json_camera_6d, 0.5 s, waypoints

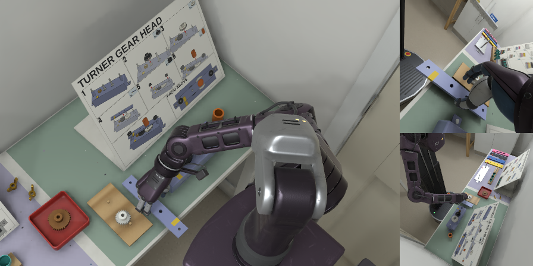R -113 172 1349, -8 47 88, -68 62 -40, 45, tips 13 11 104, 20 67 105, 5 68 105, -8 34 55, -18 33 50. Base. Camera 1323, 8 -47 -88
{"arm": {"position": [-0.113, 0.172, 1.349], "rotation": [0.728, 0.631, -0.269, -0.680, 0.617, -0.396], "gripper": 0.045, "thumb": [0.013, 0.011, 0.104], "index": [0.020, 0.067, 0.105], "middle": [0.005, 0.068, 0.105], "ring": [-0.008, 0.034, 0.055], "little": [-0.018, 0.033, 0.050]}, "base": [0.000, 0.000, 0.000]}

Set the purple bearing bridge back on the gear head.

{"arm": {"position": [-0.114, 0.181, 1.366], "rotation": [0.727, 0.632, -0.269, -0.682, 0.616, -0.395], "gripper": 0.044, "thumb": [0.013, 0.011, 0.104], "index": [0.020, 0.067, 0.105], "middle": [0.005, 0.068, 0.105], "ring": [-0.008, 0.034, 0.055], "little": [-0.017, 0.033, 0.049]}, "base": [0.000, 0.000, 0.000]}
